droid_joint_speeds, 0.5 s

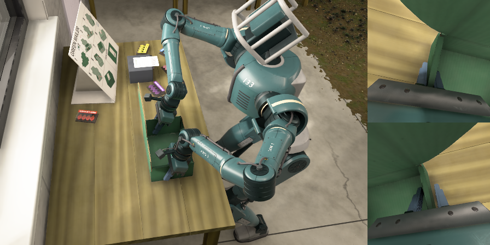R joints 112 12 -115 108 -100 67 -82, 453 -5 35, 41 -1 -91, -1 -100 1, 29. L joints 112 56 -120 126 70 -66 75, 442 224 22, 38 1 -92, 1 -100 -1, 9. Torso joints 263. Base. Camera 556 978 1111, -15 -67 -73, -98 19 3

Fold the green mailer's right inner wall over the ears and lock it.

[-0.01, 0.03, -0.02, 0.02, -0.03, -0.01, 0.03, 0.92, 0.00, 0.00, 0.00, 0.00, 0.00, 0.00, 0.00, 0.93, 0.000, 0.000, 0.000, 0.000]
